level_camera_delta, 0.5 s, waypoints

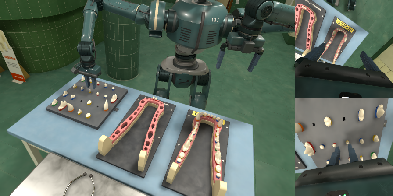R -256 626 823, 0 100 -1, -95 1 32, 26. L 352 357 632, 0 100 0, 100 0 -8, 110. Base. Camera 677, 4 64 76, 100 -6 0

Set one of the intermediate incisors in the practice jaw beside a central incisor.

R486514503501507501500 L500500500 B500500500
